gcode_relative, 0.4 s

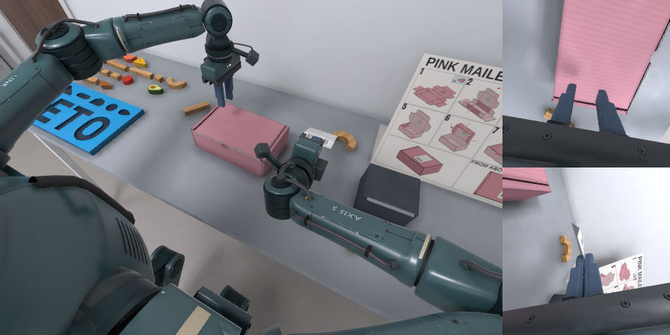R 512 -217 908, 97 -4 -25, 25 1 97, 0. L 571 71 901, -1 0 -100, -100 7 1, 30. Base. Camera 114 -257 1303, 53 29 -80, 46 -89 -1

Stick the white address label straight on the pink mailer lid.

T1 G91 G1 X3.4 Y93.5 Z-0.5 A0.1 B0.0 C-1.1 S0.4
